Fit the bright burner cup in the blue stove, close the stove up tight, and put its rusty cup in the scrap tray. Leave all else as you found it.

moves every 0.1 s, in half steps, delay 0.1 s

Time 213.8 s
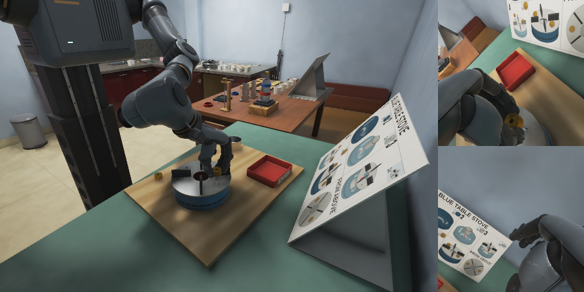C528 R517466376500600501583501444096t517487622i529606623m506607625r482607621e422442347 L498574360500600500422500438016t518469623i525435625m506436624r486457556e472520435

L501496444500574500500t501485495i499508497m500508497e527482509
L501500442500578500500t501483494i499509497e532480512
L501502444499578503500e531482514
L503506448499574503500e526486514
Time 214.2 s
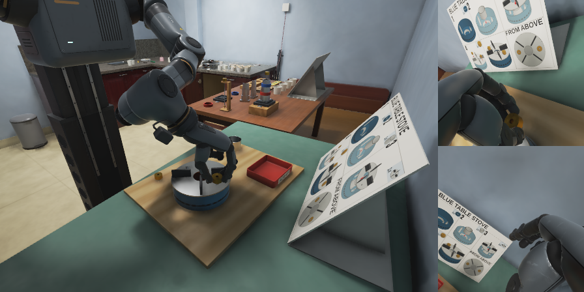C528 R517466376500600501583501444096t517487622i529606624m506607625r482607621e422442347 L498573348500600501401501488016t517469623i525436624m506436624r486457556e477516436

L502520459498560501500m500509496e517492511
L502538470498542501500
L500556483498522501500
L499570492498510501500
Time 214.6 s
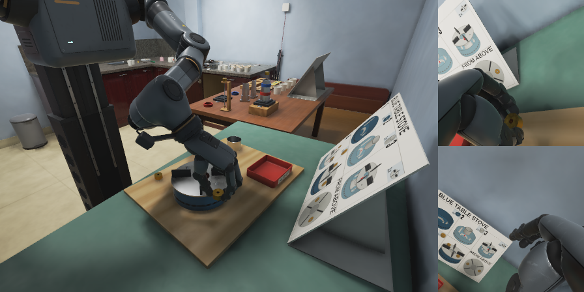C528 R517466376500600501583501444096t517487622i529606624m506607625r482607621e422442347 L498577341500600501403500524016t517469623i525436624m506436624r486457556e479515437

L500572500
L498564501
L500550500
L501534502
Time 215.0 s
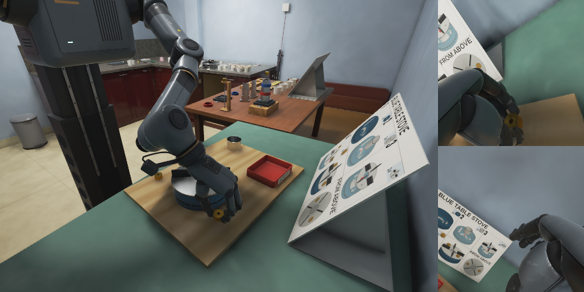C528 R517466376500600501583501444096t517487622i529606624m506607625r482607621e422442347 L498593340500600500404500529016t517469623i525436624m506436624r486457556e472520435

L500520500
L500512500t502487496i500506498m500507497
Lt501496499i500502499m500502499
Lt500501500i500499500m500499500
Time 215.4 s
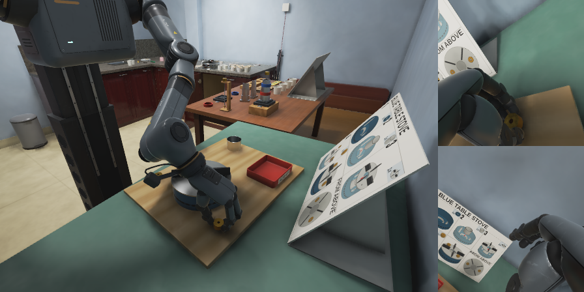C528 R517466376500600501583501444096t517487622i529606623m506607625r482607621e422442347 L498597340500600500404500528016t517469623i525436624m506436624r486457556e470521434

Lt500501500i500499500m500499500
Lt500502500i500498500m500498500
Lt500502500i500498500m500498500
Lt500504500i500496500m500496500
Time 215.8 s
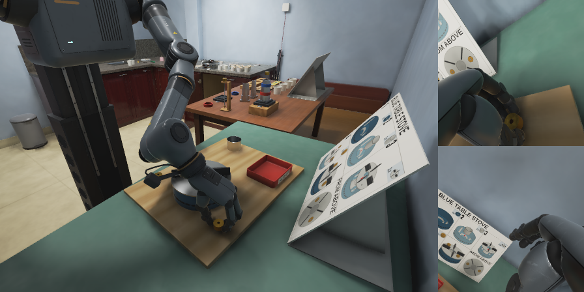C528 R517466376500600501583501444096t517487622i529606624m506607625r482607621e422442347 L498597340500600500404500528021t517471623i525434624m506434624r486457556e470521434

Lt500503500i500498500m500497500
Lt500503500i500498500r500502504
Lt500502500m500499500r500503506
Lr500502507
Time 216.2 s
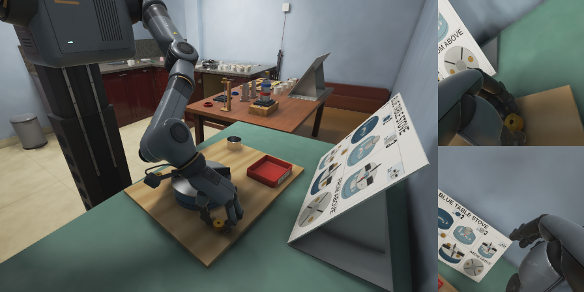C528 R517466376500600501583501444096t517487622i529606623m506607625r482607621e422442347 L498597340500600500404500528027t517474623i526431624m506431624r486458557e470521434

Lr500501506
Lr500500504
Lr500500503
Lt500501500
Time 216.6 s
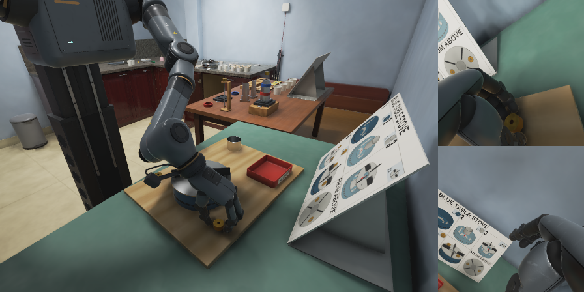C528 R517466376500600501583501444096t517487622i529606623m506607625r482607621e422442347 L498597340500600500404500528028t517476623i526430624m506431624r487460565e470521434

L498498501
L498488501
L500476500
L500456500e526484508
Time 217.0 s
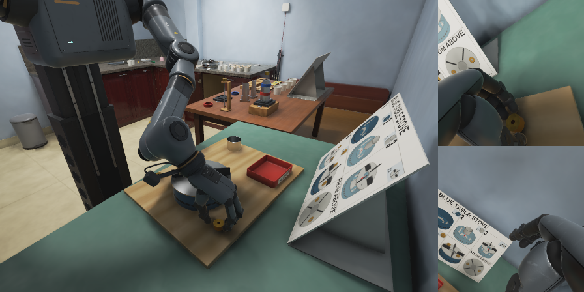C528 R517466376500600501583501444096t517487622i529606623m506607625r482607621e422442347 L498596340500600500404500528029t517476623i526430624m506431624r487460566e471521434

L501438502e536478511
L501426502
L499424504500504500500
L499436515500516500500
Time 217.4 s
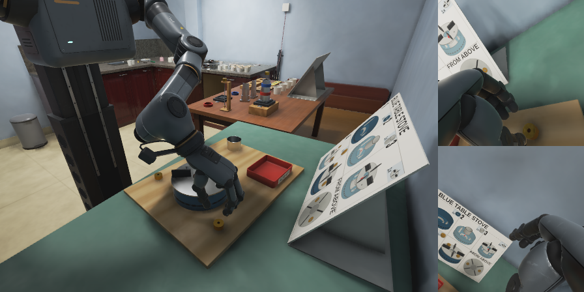C528 R517466376500600501583501444096t517487622i529606624m506607625r482607621e422442347 L498582340500600500404500529029t517476623i526430624m506431624r487460566e477517437

L500452530503532501500t500498500i500502500m500502500
L501474551503550501500t500499500i500500501m500501500
L500490564501564502500t501493499i500503500m500503499r500500499e565484604
L499500575501572502500t500497500m500502500r500500501e560478612
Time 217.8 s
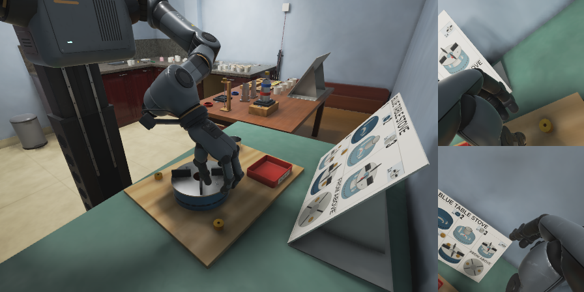C528 R517466375500600501583501444096t517487622i529606623m506607625r482607621e422442347 L498573348500600500416500554027t517475623i526431625m506432624r487460566e487515449

L497502575501576502500t500494499i500504499m500503499r500500499e550468610
L497502575501576502500t499501501i500501500m500500501r500500501e542458604
L499504573501574502500t500498500i500502500m500501500r500500499e534448590
L500506566501566502500t501491498i500505499m500504499r500500498
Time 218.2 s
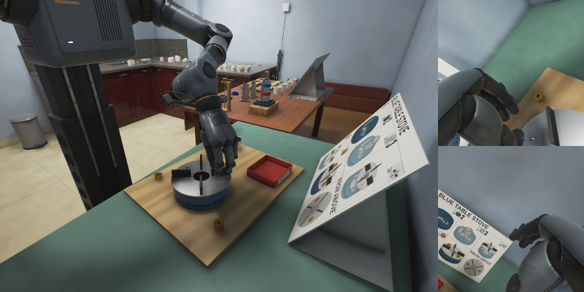C528 R517466376500600501583501444096t517487622i529606623m506607625r482607621e422442347 L498573364501600500457501590021t517471623i525434624m506434624r487460566e499508472

L501510555501556502500t500501500i500500501m500501500r500500501
L500512536501538502500i500498501m500499501r500500501
L500514519501520504500
L500508506501508502500t500503501i500499500
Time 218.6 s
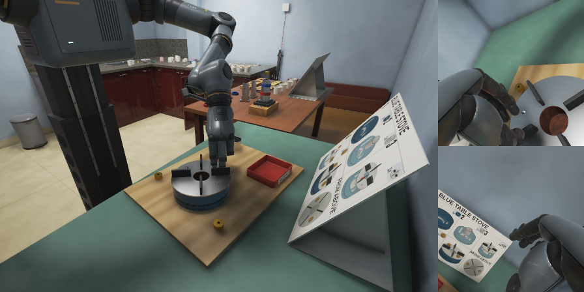C528 R517466376500600501583501444096t517487622i529606623m506607625r482607621e422442347 L497575374501600500491500600019t517471623i525434625m506435624r487460567e503499483

hold
hold
hold
L498510501
L496520499
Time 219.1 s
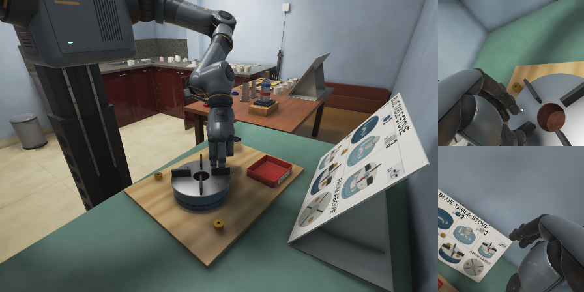C528 R517466376500600501583501444096t517487622i529606624m506607625r482607621e422442347 L498575374500600500493500600022t517473624i525434625m506434625r487460567e503498483

L494530500
L495532498
L497530499
L500520500
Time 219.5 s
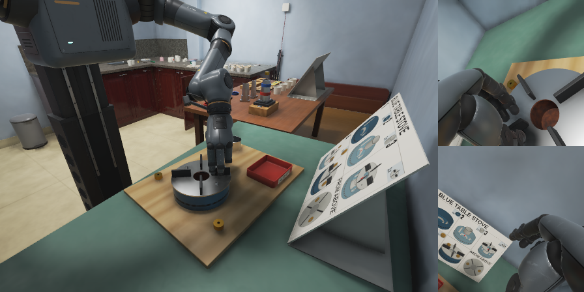C528 R517466376500600501583501444096t517487622i529606624m506607625r482607621e422442347 L497582374500600500493500600022t517473624i525434625m506434625r487460567e501503482

L500510500
hold
hold
Lt500497500i500504500m500503500
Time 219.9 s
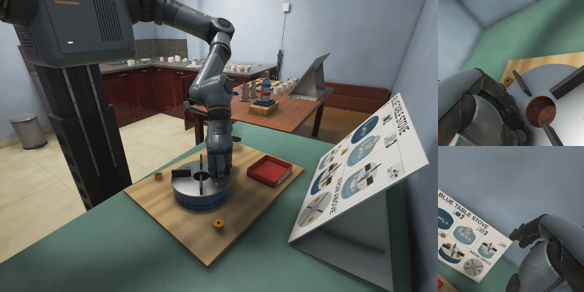C528 R517466376500600501583501444096t517487622i529606623m506607625r482607621e422442347 L497584374500600500493500600022t517473624i525434625m506434625r487460567e501504482

Lt500494500i499506500m500506500
Li499506500
Lt500495500i499506500m500506500
Lt500495500i499506500m500506500
Lt500496500i499507500m500506500
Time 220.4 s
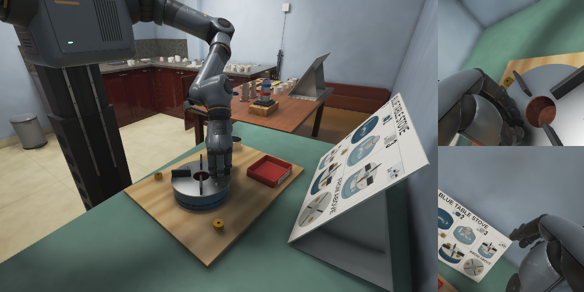C528 R517466376500600501583501444096t517487622i529606624m506607625r482607621e422442347 L497584374500600500493500600009t517466624i525441625m506441625r487460567e501504482

Lt500495500i499507500m500506500
Lt500495500i500502499m500501499
Lt502483493i499511495m500509495r500500499
Lt505466482i498519490m500516489r500500497
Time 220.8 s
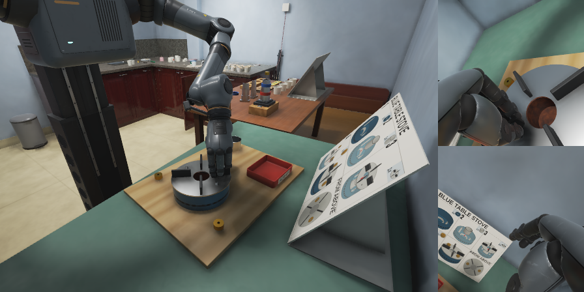C528 R517466375500600501583501444096t517487622i529606623m506607625r482607621e422442347 L497584374500600500493500600003t517464624i524445626m506444626r487460567e501504482

Lt508456471i498527486m500523485
Lr500500497
Lr500500497
Lt508458473r500500497
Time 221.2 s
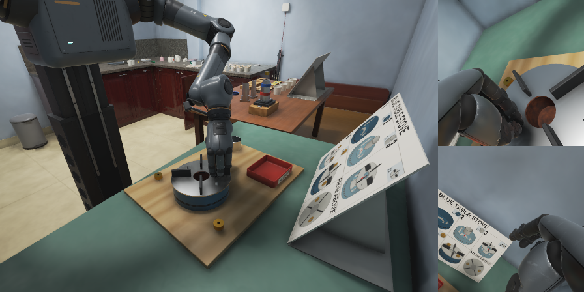C528 R517466376500600501583501444096t517487622i529606624m506607625r482607621e422442347 L497584374500600500493500600000t516461623i524445625m506445624r487460563e501504482

Li498527486r500500497
hold
L500498500r500499497
L501494502
